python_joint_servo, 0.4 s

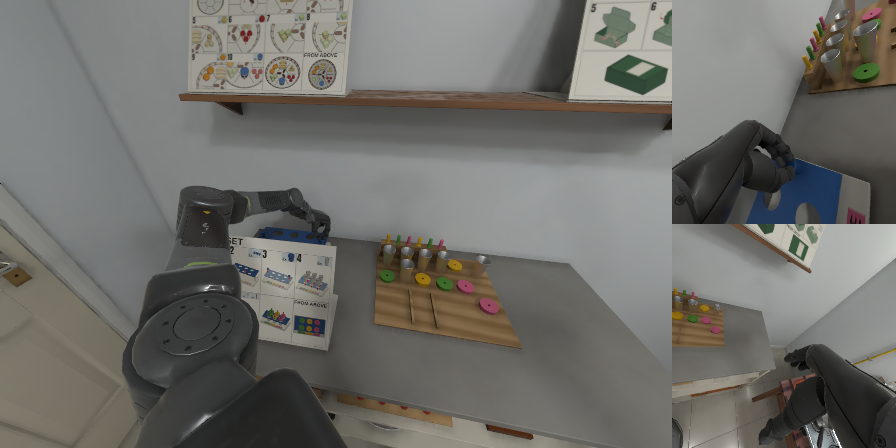R joints 126 50 -63 104 96 -115 55, 351 -234 587, 0 0 -100, 100 0 0, 96, tips 15 -12 123, 21 106 124, 4 106 125, -13 107 122, -28 104 102. L joints 75 79 -100 59 128 -36 -44, 446 643 107, 1 0 -100, -100 8 -1, 3, tips 16 -37 124, 23 -56 126, 6 -54 124, -10 -40 66, -22 -39 60. Torso joints 397. Base. Head 50 35. Camera 46 69 665, 52 63 -58, 77 -64 0
right.servo_j([2.192, 0.877, -1.105, 1.817, 1.676, -2.005, 0.963])
right.gripper.move(0.096)
right.move_thumb(0.015, -0.012, 0.123)
right.move_index(0.021, 0.106, 0.124)
right.move_middle(0.004, 0.106, 0.125)
right.move_ring(-0.013, 0.107, 0.122)
right.move_little(-0.028, 0.104, 0.102)
left.servo_j([1.308, 1.384, -1.741, 1.036, 2.226, -0.626, -0.763])
left.gripper.move(0.003)
left.move_thumb(0.016, -0.037, 0.124)
left.move_index(0.023, -0.056, 0.126)
left.move_middle(0.006, -0.054, 0.124)
left.move_ring(-0.010, -0.040, 0.066)
left.move_little(-0.022, -0.039, 0.060)
torso.move(0.397)
base.move(0.000, 0.000, 0.000)
head.move(0.880, 0.619)

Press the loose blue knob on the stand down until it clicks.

right.servo_j([2.193, 0.871, -1.107, 1.814, 1.674, -2.005, 0.965])
left.servo_j([1.257, 1.359, -1.733, 0.999, 2.284, -0.609, -0.816])
left.move_thumb(0.015, -0.038, 0.124)
left.move_middle(0.007, -0.058, 0.126)
left.move_little(-0.021, -0.039, 0.060)
